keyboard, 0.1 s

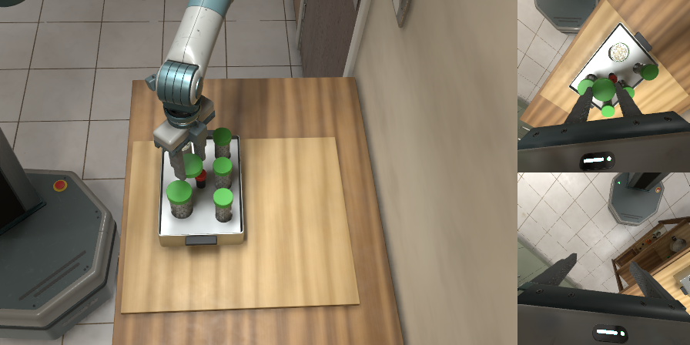R -618 931 357, 0 100 0, 73 0 68, 128. L -104 1066 689, 2 100 -1, 60 -1 80, 53. Base. Camera 1252, 3 85 53, 100 -4 0

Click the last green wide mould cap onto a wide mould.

L> a6 f1 w18 x10
